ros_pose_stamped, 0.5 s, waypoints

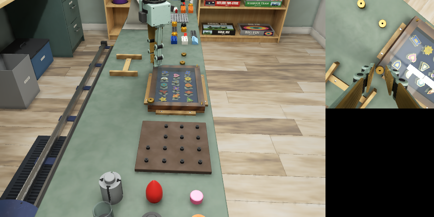R 857 -96 63, 0 0 -100, -32 -95 0, 31. Base. Camera 124 -867 589, 57 57 -60, 70 -71 0
pose: {position: {x: 0.8572, y: -0.0957, z: 0.0626}, orientation: {x: 0.987, y: -0.163, z: 0.000, w: 0.001}}
gripper: {position: 0.0315}
base: {forward: 0.0000, left: 0.0000, turn_left: 0.000}

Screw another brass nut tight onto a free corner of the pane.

pose: {position: {x: 0.8569, y: -0.0959, z: 0.0625}, orientation: {x: 0.986, y: -0.165, z: 0.000, w: 0.001}}
gripper: {position: 0.0175}
base: {forward: 0.0001, left: 0.0001, turn_left: 0.000}
